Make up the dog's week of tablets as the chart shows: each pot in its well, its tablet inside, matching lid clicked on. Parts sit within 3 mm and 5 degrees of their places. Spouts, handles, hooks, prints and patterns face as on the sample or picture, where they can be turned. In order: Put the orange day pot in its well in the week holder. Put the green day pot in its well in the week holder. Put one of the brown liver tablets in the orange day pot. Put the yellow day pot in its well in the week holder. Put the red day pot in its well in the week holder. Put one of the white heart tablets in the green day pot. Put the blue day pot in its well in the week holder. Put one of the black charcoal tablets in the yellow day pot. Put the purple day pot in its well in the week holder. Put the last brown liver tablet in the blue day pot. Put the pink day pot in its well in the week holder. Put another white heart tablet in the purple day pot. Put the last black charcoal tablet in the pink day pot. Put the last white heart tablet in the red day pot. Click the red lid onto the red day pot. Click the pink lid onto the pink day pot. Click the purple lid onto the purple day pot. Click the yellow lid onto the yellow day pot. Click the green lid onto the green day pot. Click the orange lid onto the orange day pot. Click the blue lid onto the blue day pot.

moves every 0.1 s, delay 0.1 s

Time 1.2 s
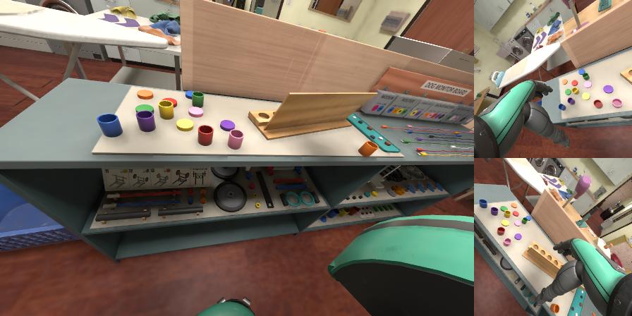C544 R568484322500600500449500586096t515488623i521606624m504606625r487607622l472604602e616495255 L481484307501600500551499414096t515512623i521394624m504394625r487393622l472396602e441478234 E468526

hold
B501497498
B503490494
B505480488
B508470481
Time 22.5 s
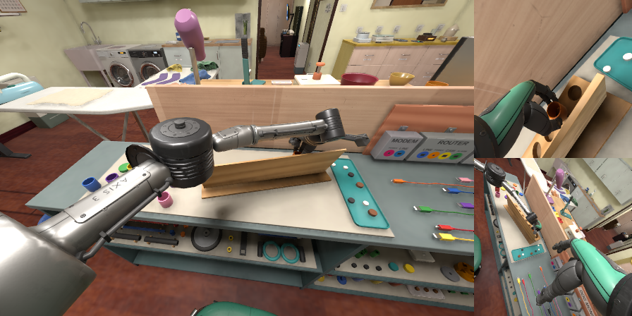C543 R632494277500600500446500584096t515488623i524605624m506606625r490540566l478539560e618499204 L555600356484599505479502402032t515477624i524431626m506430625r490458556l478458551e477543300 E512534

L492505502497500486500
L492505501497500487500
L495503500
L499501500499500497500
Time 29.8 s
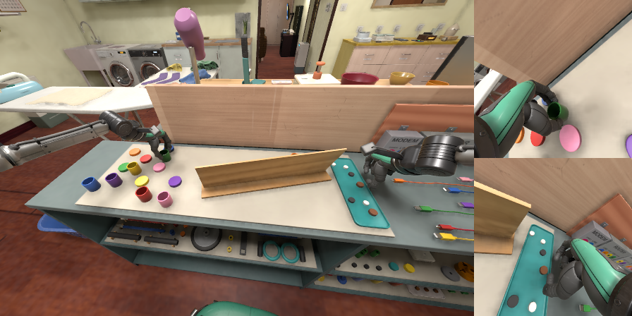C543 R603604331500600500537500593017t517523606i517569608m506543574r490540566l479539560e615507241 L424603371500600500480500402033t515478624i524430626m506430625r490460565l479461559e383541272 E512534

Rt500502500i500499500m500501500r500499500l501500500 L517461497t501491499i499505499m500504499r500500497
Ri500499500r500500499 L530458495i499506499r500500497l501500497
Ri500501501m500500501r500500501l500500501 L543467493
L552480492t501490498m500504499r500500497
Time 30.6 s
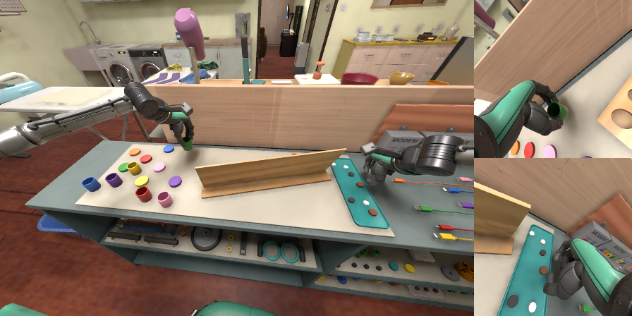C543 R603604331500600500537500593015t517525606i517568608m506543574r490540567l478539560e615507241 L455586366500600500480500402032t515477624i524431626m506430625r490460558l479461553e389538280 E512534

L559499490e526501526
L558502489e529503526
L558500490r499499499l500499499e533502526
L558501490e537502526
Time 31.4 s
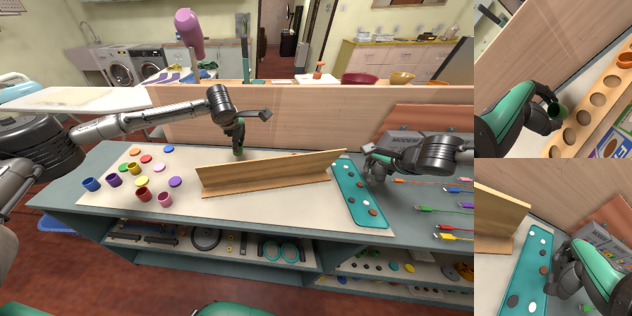C543 R603604331500600500537500593015t517525606i517568608m506543574r490540566l478539560e615507241 L502586357500600499480499402032t515477624i524431625m506430625r490458556l478459551e415540301 E512534

L547513492501501499500e539506511
L535519494
L522517496
L510511498
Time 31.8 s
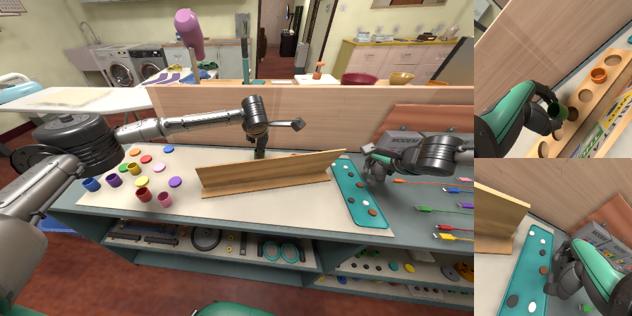C543 R603604331500600500537500593015t517525606i517568608m506543574r490540566l478539560e615507241 L520592354500600500479500402032t515477624i524431625m506430625r490458556l478459551e431543306 E512534

L503505499
hold
hold
hold
hold
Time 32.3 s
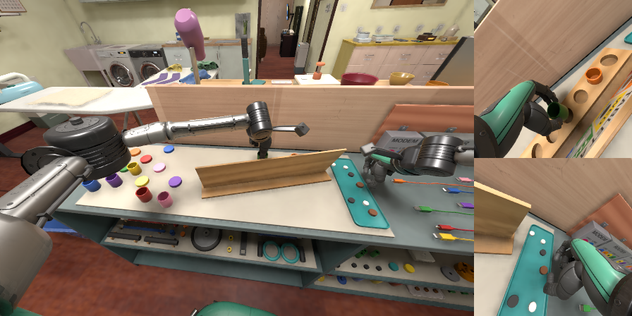C543 R603604331500600500537500593015t517525606i517568608m506543574r490540566l478539560e615507241 L521595354500600500479500402032t515477624i524431625m506430625r490458556l478459551e433544306 E512534

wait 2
R500506499 L501500499501500503500
R499512500 L503502498501499506500
R499519500 L505505497502500510500
R499522500t500503500i500497500 L505507497502500511500
R500519499t500505500i500495500 L505506497502500511500
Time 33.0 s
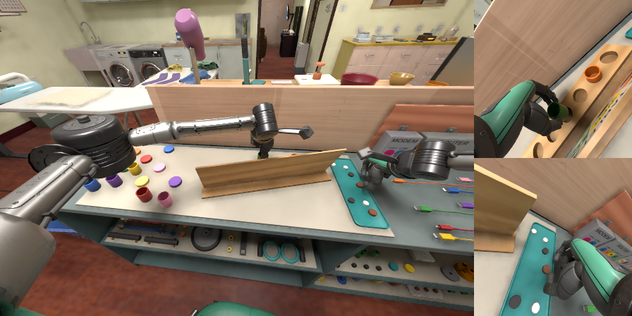C543 R603609331500600500537500593015t517525606i517568608m506543574r490540566l478539560e615510243 L522596353493600502479500402032t515477624i524431625m506430625r490458556l478459551e437544307 E512534

R500512500i500495500 L503504498502499509500
R500505500i501494500 L502503498
Ri501494500 L501504499
Rt501502500i501494499 L501505499
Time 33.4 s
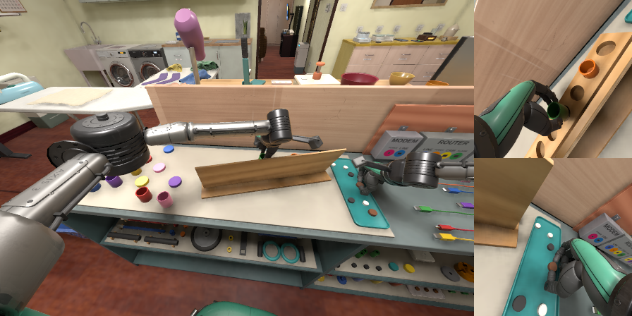C543 R602615331500600500537500593008t517530606i518563608m506543574r490540566l478539560e615513245 L523598353481598504480500402032t515477624i524431625m506430625r490458556l478459551e444543307 E512534

Rt500499499i500499498l501500499 L502505499
Rt500502498i500497497m500500498r500500498l501500498 L500504500499501495500
Rt501505497i501495497m500500497r500500497l501500497 L496505501498501489500e480504499
Rr500500497 L492506501497500486500
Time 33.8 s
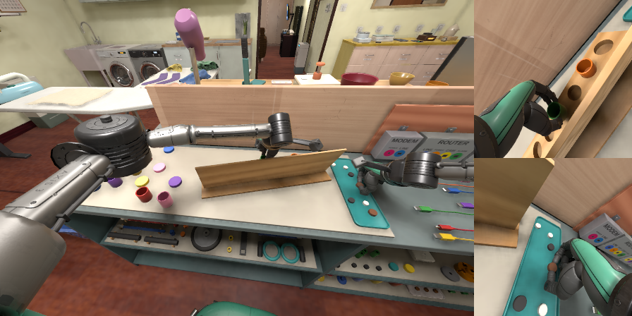C543 R602615331500600500537500593008t517529606i518561607m506543574r490540565l479539559e616513245 L524600352483598504479500402032t515477624i524431625m506430625r490458556l478459551e443545307 E512534

Rt500506498i501493498m500500497r500500497l501500497 L492506501497500487500
Ri501493497m500500497r500500497 L495503501498500492500
Rm500500497l500500498
Rm500500497r500500497l500500498
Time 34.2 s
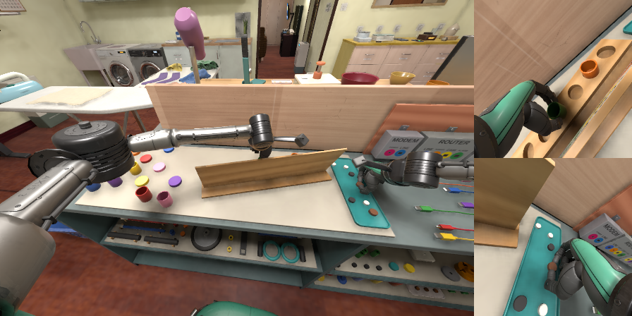C543 R602614331500600500537500593006t518531606i518561609m506543570r490540562l479539556e616513245 L522602353499600500479500402032t515477624i524431625m506430625r490458556l478459551e434547306 E512534

hold
Rm500500497r500501497l500501498
hold
Rm501500497l500501498
Lm499506498r500499500l500499500
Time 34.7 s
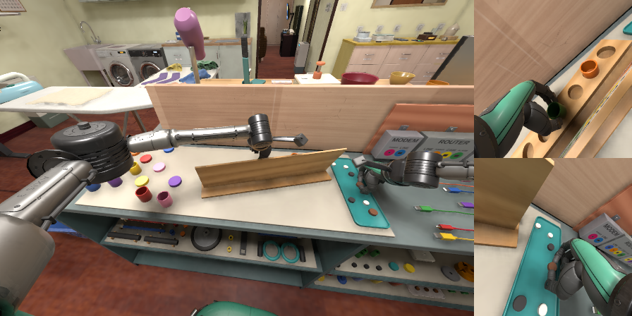C543 R602614331500600500537500593006t518531607i518561609m506543565r490541558l479540553e616513245 L522602353500600500479500402032t515477624i524431625m506430625r490458556l478459551e434547306 E512534

Rm500501498r500501499l500501499
hold
R500499500 Lt500491498i500505499m500504498
R500491500m500501499r499501499l500501499 L500499499500501500500t500497500i500502500m500501500
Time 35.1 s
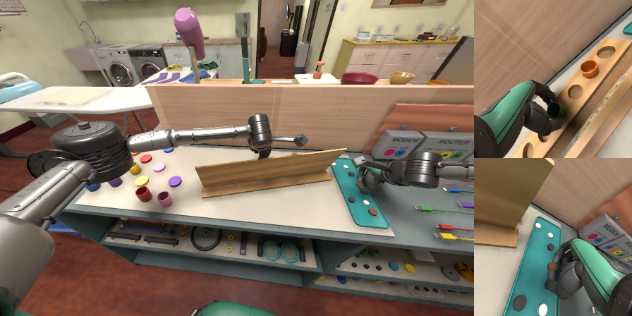C543 R602614331500600500537500593007t518531607i518561609m506544563r490541557l478541551e616513245 L522602353499600500479500402031t515477624i524431625m506431625r490457556l478458551e434547306 E512534

R500480500 L500499500500502500500t500501500i500499500m500499500
R499463500500499500500 Lt500501500i500498500m500498500
R498450500500498500500 Lt500501500i500498500m500498500
R498442500500498500500 L500498499t500502500i500497500m500497500
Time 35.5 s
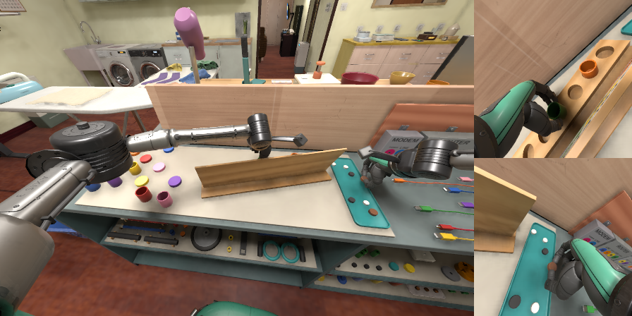C543 R602604331500600500537500593007t518531607i518561609m506545562r490542556l478542551e615509242 L522601353499600500477500403035t515479624i524429626m506429625r490457556l478458551e434547306 E512534

R498440500499498500500 L500496499
R497440501499498500500 L500489499t500505500i500494500m500494500r500501502l501502502
R494441503500497500500 L497483500r500501504l500501503
R485447508500497500500e490482494 L485479500l500501504
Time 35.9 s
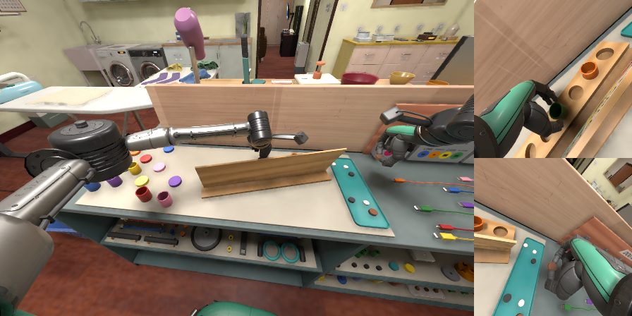C543 R601580331500600500534500594007t518531607i518561609m506545562r490542556l478542551e614499233 L522599353499600500478500403043t515482624i524425626m506424625r490458557l478459552e434546306 E512534

R474454514499497500500e486483507 L470480500m501499500r500501506l500501503
R460471521499497500500e486491521 L454487501l501502504
R451486526500497500500e489503531 L446496501r500501505
R447498528500498500500e489511538 L443501501r500500502l501501503
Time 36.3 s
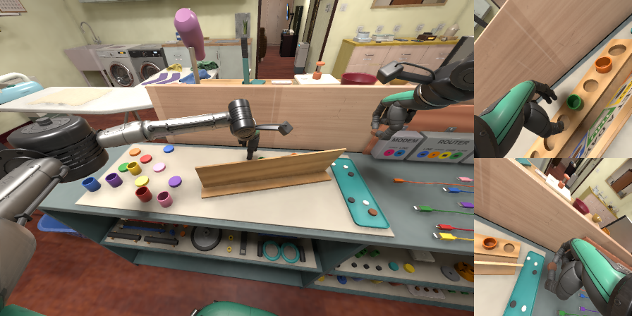C543 R589564338500600500530500595007t518531607i518561609m506545562r490542556l478542551e610493235 L508592353500600501477501403047t515484624i524422626m507422625r490459563l478461557e423543304 E512534

R448500528500498500500e488515539 L443501501r500500502
R448502528500498500500e485518541 L443500501
R449505527501497501500e484521540 L443500500499499500500l500499501
R453516525501497501500e482523538 L442500500
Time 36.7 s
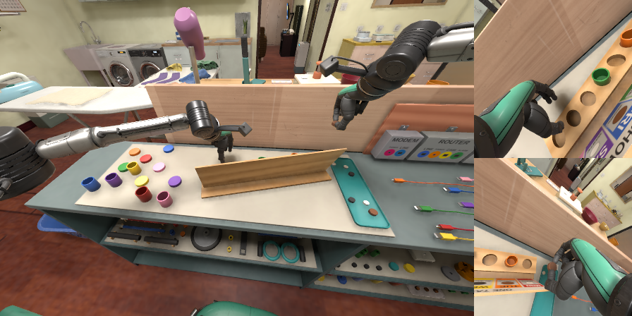C543 R568564349501600499527501596007t518531607i518561609m506545562r490542556l478542551e604499251 L485593353500600501477500403047t515484624i524422626m507422625r490460566l479461559e404542294 E512534

R460529521501497500500e488538536 L442500500
R474545514501498500500e498547527 L443501500
R488553507501498501500e503546517 L444500501
R497554502501498501500e503534509 L443500500
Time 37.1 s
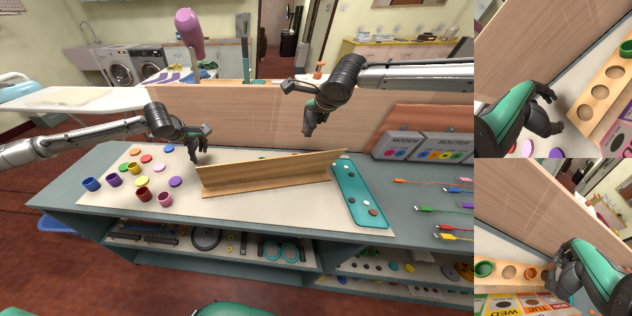C543 R554578357500600499523500597007t518531607i518561609m506545562r490542556l478542551e600513265 L462593353500600500478500402047t515484624i524422626m507422625r490460566l479461560e389540280 E512534

R500540499501498501500e502522505 L446499500
R500520498 L465499499500499500500
R500506499 L486501499
hold
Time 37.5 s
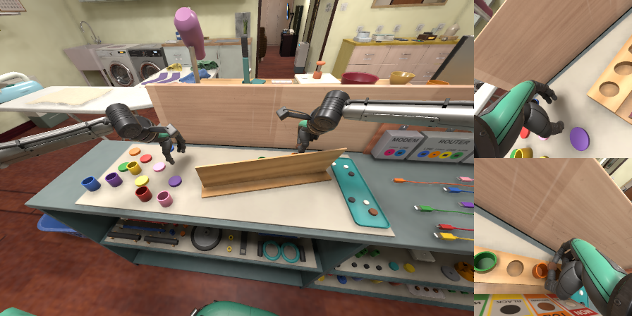C543 R554592357500600500521500598007t518531607i518561609m506545562r490542556l478542551e601523268 L445593353500600500479500402047t515484624i524422626m507422625r490460566l479461560e381538268 E512534

hold
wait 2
R500499499
R500499499
hold
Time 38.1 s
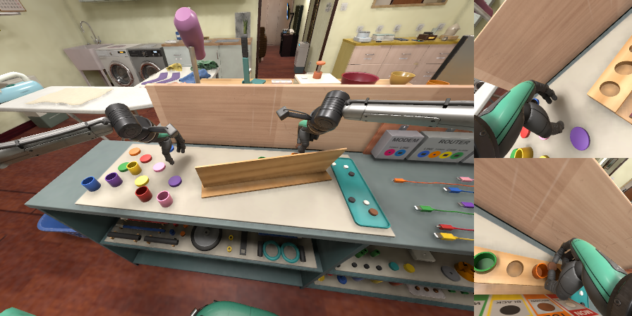C543 R554592357499600500521500598007t518531607i518561609m506545562r490542556l478542551e601522267 L444593354500600500479500402047t515484624i524422626m507422625r490460566l479461560e381538268 E512534

hold
R500491499 L492500500
R500481499 L482500500
R500465499e498479496 L467500500
R500454499 L457499500
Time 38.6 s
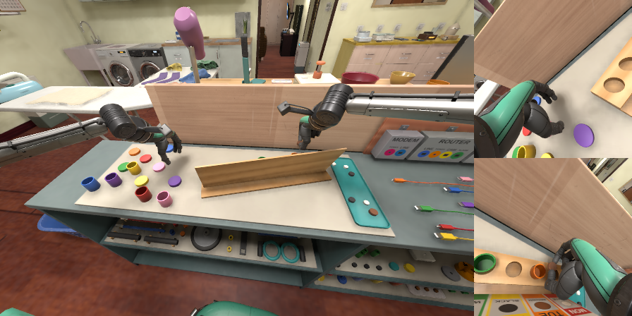C543 R554587356499600500521500598007t518531607i518561609m506545562r490542556l478542551e601521266 L440593354500600500479500402047t515484624i524422626m507422625r490460566l479461560e380538266 E512534

R500446499 L449499501
R501445497 L446500501
R503445495 L446500501
R507448490 L447500500
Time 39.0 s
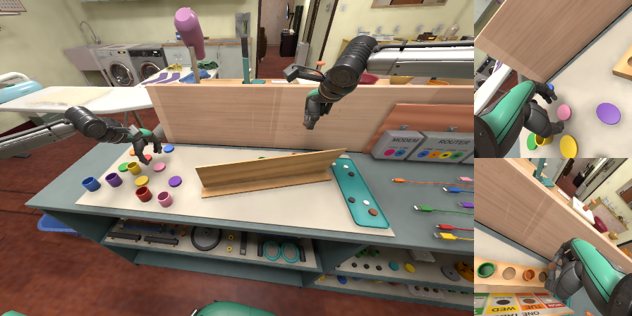C543 R554565356499600500521500598007t518531607i518561609m506545562r490542556l478542551e600511264 L420593354500600500479500402047t515484624i524422626m507422625r490460566l479461560e376536257 E512534

R514457478 L452500500
R521468466e523494471 L459500500
R527483458e530502464 L471500500
R530494455e532508460 L482499500
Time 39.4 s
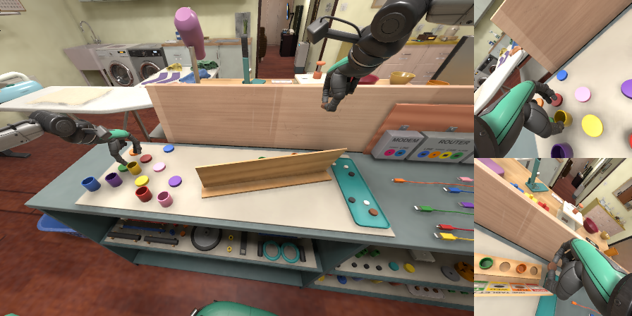C543 R560549346499600501521499598007t518531607i518561609m506545562r490542556l478542551e606505255 L401593355500600500479500402047t515484624i524422626m507422625r490460566l479461560e375535251 E512534

R531500453e531511456 L491499500
R530501453e528515455
R530503452499500499500e525519454
R530502452e522524453
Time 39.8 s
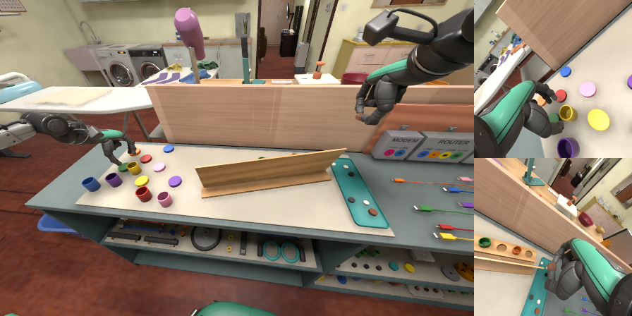C543 R572549327499600501521499598007t518531607i518561609m506545562r490542556l478542551e618509237 L398593355500600500479500402047t515484624i524422626m507422625r490460566l479461560e374535250 E512534

R531501452
R530502453
R527502457
R523502463
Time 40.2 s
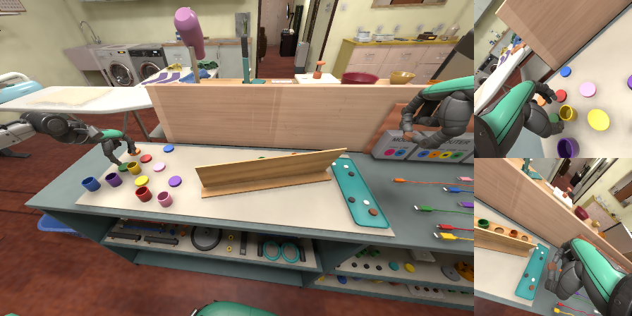C543 R584549308500600501521499598007t518531607i518561609m506545562r490542556l478542551e626520217 L398593355500600500479500402047t515484624i524422626m507422625r490460566l479461560e374535250 E512534

R517501474
R511501483
R505501492
hold
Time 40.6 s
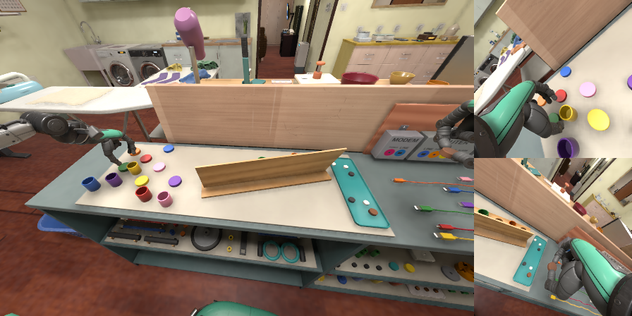C543 R590550298500600501521499598007t518531607i518561609m506545562r490542556l478542551e627530206 L398593355500600500479500402047t515484624i524422626m507422625r490460566l479461560e374535250 E512534

hold
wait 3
R501500500
hold
hold
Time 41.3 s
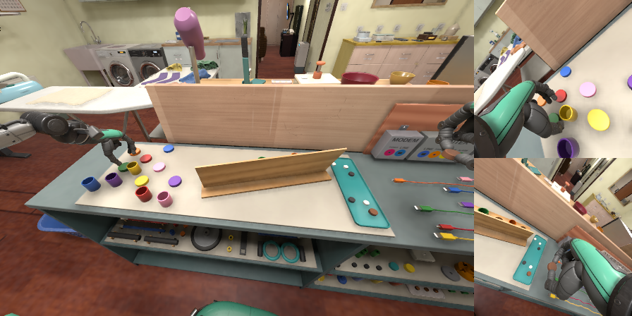C543 R590550298500600500521500598007t518531607i518561609m506545562r490542556l478542551e627531205 L398593355500600500479500402047t515484624i524422626m507422625r490460566l479461560e374535250 E512534

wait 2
R501499500
hold
R502499499500501500500
R502500499t499505497i502492496r500501500
R503499498500501500500
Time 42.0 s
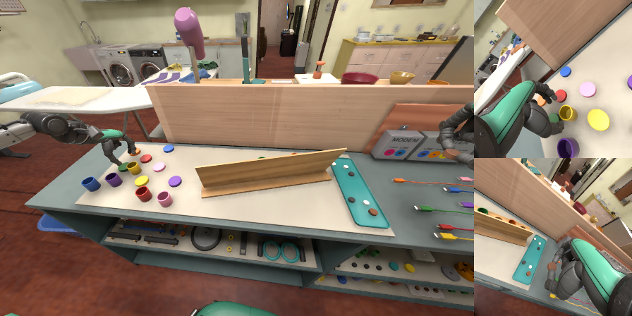C543 R591550298500600500521500598007t518531607i518561609m506545562r490542556l478542551e627531205 L398593355500600500479500402047t515484624i524422626m507422625r490460566l479461560e374535250 E512534

R503499498500501500500
R504499498t499503498i500493497
R504499498500501500500t499501498i500495497m500500501
R504499498500502500500t500501499i500496498m500500502r500500501l501499502
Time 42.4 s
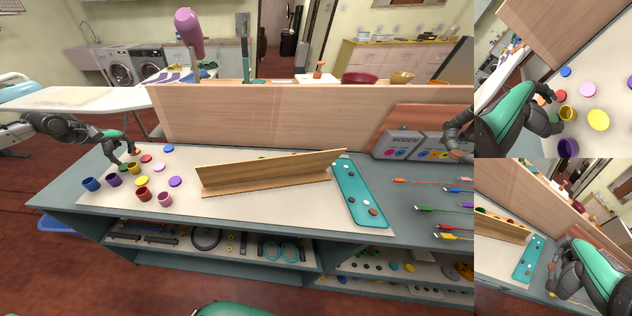C543 R592550297500600500523500597007t517531607i518561609m506545562r490543556l478542551e627531204 L398593355500600500479500402047t515484624i524422626m507422625r490460566l479461560e374535250 E512534

R503499498m500499503r500499502
R503500498m500499503r500499503l501499502
R502500499500501501500
R502500499
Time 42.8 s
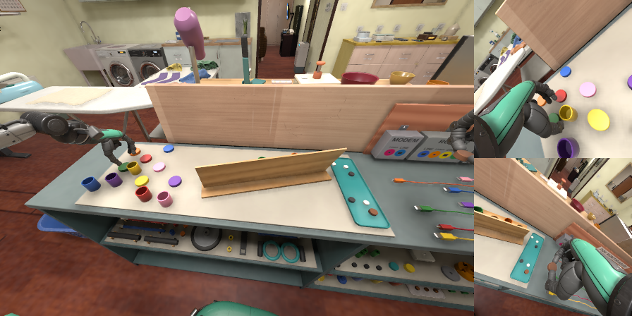C543 R594550297500600500524500597007t517531607i518561608m506544565r490542558l478541552e627532203 L398593355500600500479500402047t515484624i524422626m507422625r490460566l479461560e374535250 E512534

Re500501499
Re501500499
R499499500e500500500
R498499500500499500500e500499501
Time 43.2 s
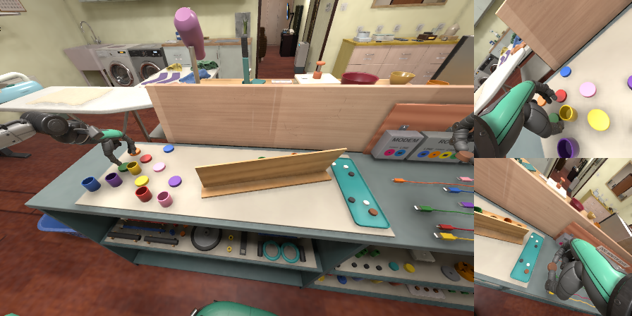C543 R594550296499600500525500597007t517531607i518561608m506544566r490542559l479541553e627533203 L398593355500600500479500402047t515484624i524422626m507422625r490460566l479461560e374535250 E512534

R497499501e500499501
R497498501500499500500e500498501
R497499501500499500500e500498501
R497499501e500497501
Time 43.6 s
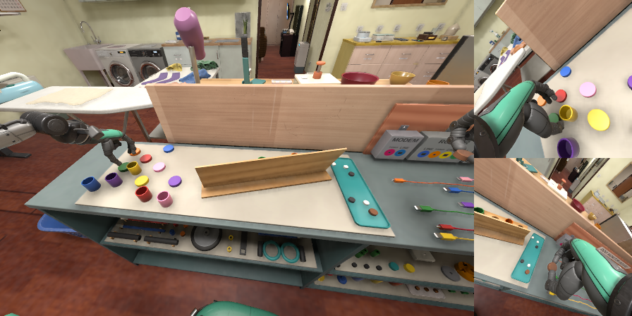C543 R593549297499600500524500597007t517531607i518561608m506544566r490542559l479541553e627532203 L398593355500600500479500402047t515484624i524422626m507422625r490460566l479461560e374535250 E512534

R496499502500499500500e500497502
R496499501500499500500e500497502
R497499501500499500500e500498502
R498498501500499499500e500497502
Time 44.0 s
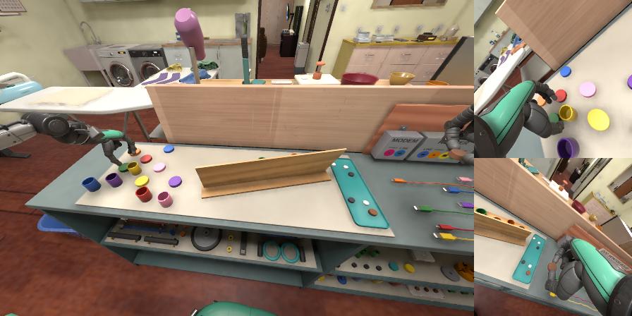C543 R591549297499600500523500597007t517531607i518561608m506544566r490542559l479541553e627531204 L398594355500600500479500402047t515484624i524422626m507422625r490460566l479461560e374535250 E512534

R498499501500499499500e499498502
Re499498501
R499500500500499500500e499499500
Re499499500
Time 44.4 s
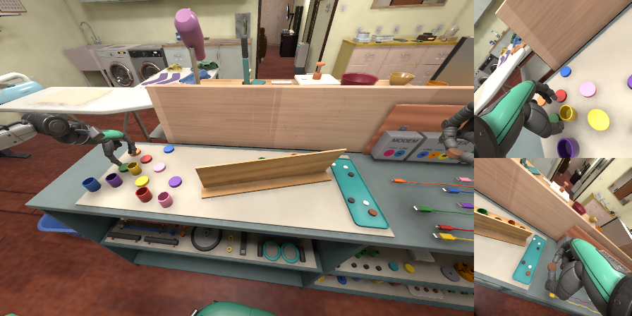C543 R591549298500600500522500598007t517531607i518561608m506544566r490542559l479541553e627531205 L398594355500600500479500402047t515484624i524422626m507422625r490460566l479461560e374535250 E512534

Re499499500
R500499500e499500501
Re502525515 L500500500
Re502525515
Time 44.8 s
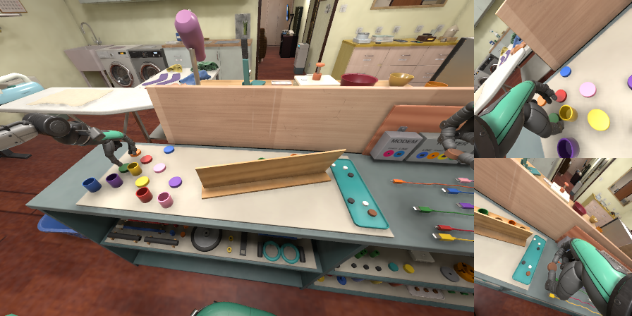C543 R591549298500600500521500598007t517531607i518561608m506544566r490542559l479541553e627530205 L398594355500600500479500402047t515484624i524422626m507422625r490460566l479461560e374535250 E512534

hold
hold
R505502497
R511504494
R514504493
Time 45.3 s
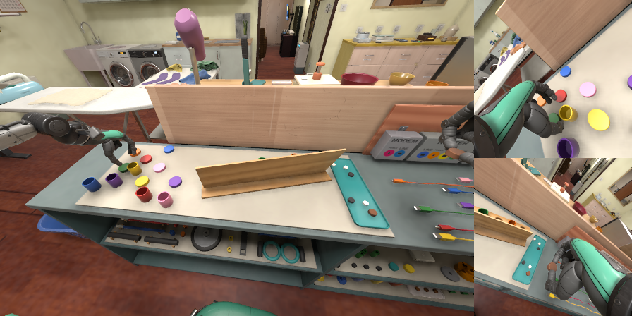C543 R591549298500600500521500598007t517531607i518561608m506544566r490542559l479541553e627531205 L398594355500600500479500402047t515484624i524422626m507422625r490460566l479461560e374535250 E512534

R514504493
R509502496
hold
hold
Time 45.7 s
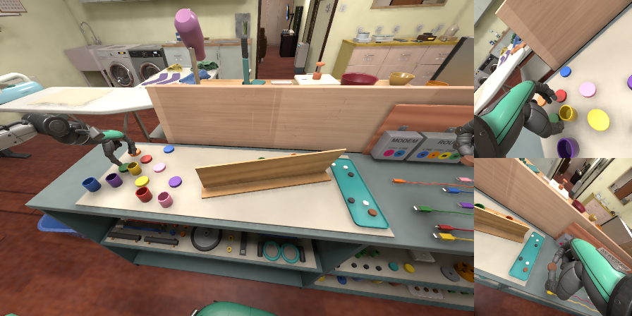C543 R596551295500600500521500598007t517531607i518561608m506544566r490542559l479541553e627536201 L398594355500600500479500402047t515484624i524422626m507422625r490460566l479461560e374535250 E512534

hold
hold
hold
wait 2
Re500505501
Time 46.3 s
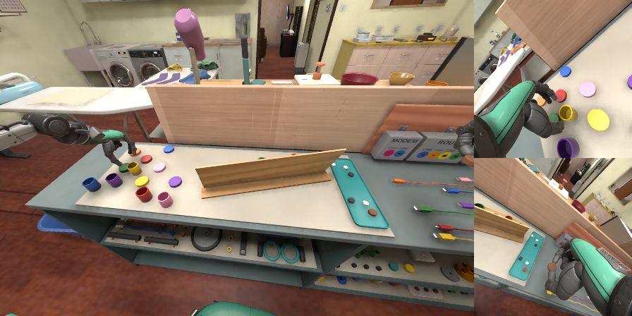C543 R596551295500600500521500598007t517531607i518561608m506544566r490542559l479541553e627536201 L398594355500600500479500402047t515484624i524422626m507422625r490460566l479461560e374535250 E512534

hold
Re500506503
R500501499
hold
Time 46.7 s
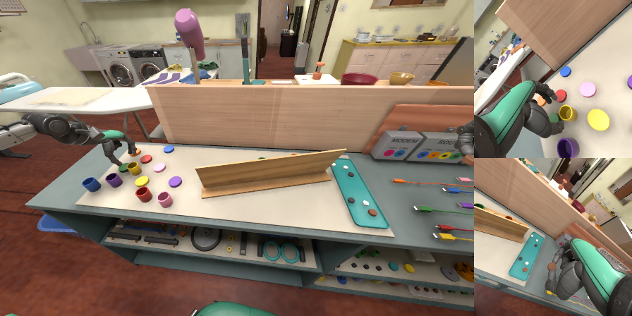C543 R596550295500600500521500598007t517531607i518561608m506544566r490542559l479541553e627537201 L398593355500600500479500402047t515484624i524422626m507422625r490460566l479461560e374535250 E512534

hold
hold
hold
R501500500
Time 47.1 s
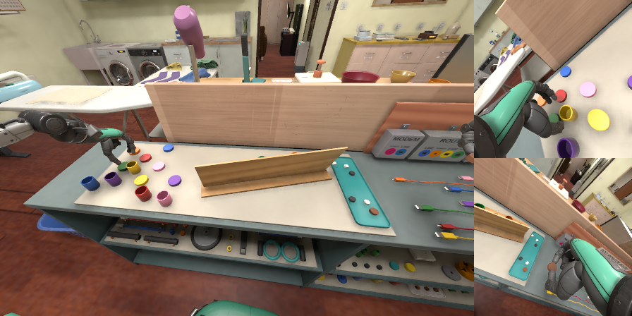C543 R596550295500600500521500598007t517531607i518561608m506544566r490542559l479541553e627537201 L398592355500600500479500402047t515484624i524422626m507422625r490460566l479461560e374535249 E512534

hold
R501500500500501500500
Re497548531
Re494560540
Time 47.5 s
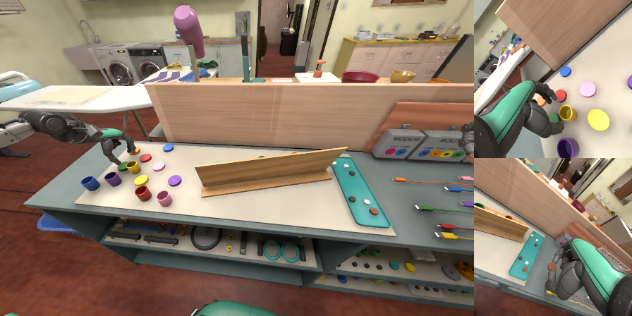C543 R597550295500600500521500598007t517531607i518561608m506544566r490542559l479541553e627537201 L398593355500600500479500402047t515484624i524422626m507422625r490460566l479461560e374535249 E512534

hold
Rt501502498l500500501
Rt501503498i501495498r500500499
Rm500500499l500500499
